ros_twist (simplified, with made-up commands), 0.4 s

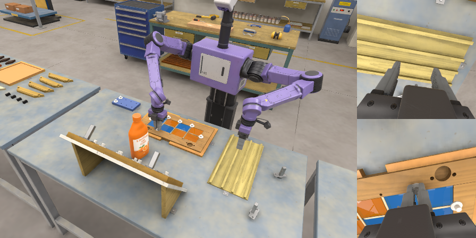R 534 -106 34, 2 0 -100, 14 -99 0, 11. L 435 350 110, 1 0 -100, -99 -14 -1, 67. Base. Camera 1291 538 865, -66 -44 -61, -58 81 4

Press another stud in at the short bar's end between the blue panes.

right_twist: {linear: {x: 0.001, y: 0.000, z: 0.065}, angular: {x: 0.00, y: 0.00, z: 0.00}}
right_gripper: {position: 0.000}
left_twist: {linear: {x: 0.000, y: 0.000, z: 0.000}, angular: {x: 0.00, y: 0.00, z: 0.00}}
left_gripper: {position: 0.067}
cmd_vel: {linear: {x: 0.000, y: 0.000}, angular: {z: 0.002}}
